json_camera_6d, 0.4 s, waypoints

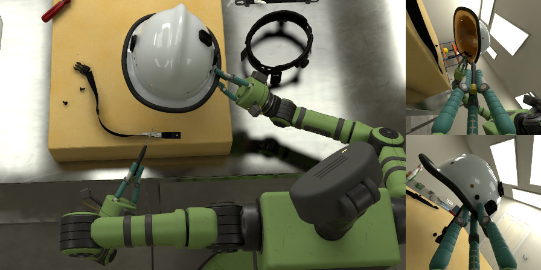R 32 -157 1629, -82 -42 -38, 53 -33 -78, 18. L -169 84 1591, 40 -92 -4, -43 -15 -89, 10. Camera 2586, 4 -38 -92
{"right": {"position": [0.032, -0.157, 1.629], "rotation": [-0.207, 0.845, -0.494, 0.532, -0.326, -0.781], "gripper": 0.018}, "left": {"position": [-0.169, 0.084, 1.591], "rotation": [-0.811, -0.368, 0.456, -0.432, -0.150, -0.889], "gripper": 0.010}}

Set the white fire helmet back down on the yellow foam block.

{"right": {"position": [0.078, -0.146, 1.641], "rotation": [-0.226, 0.875, -0.428, 0.519, -0.264, -0.813], "gripper": 0.000}, "left": {"position": [-0.168, 0.085, 1.591], "rotation": [-0.811, -0.368, 0.455, -0.431, -0.150, -0.890], "gripper": 0.000}}
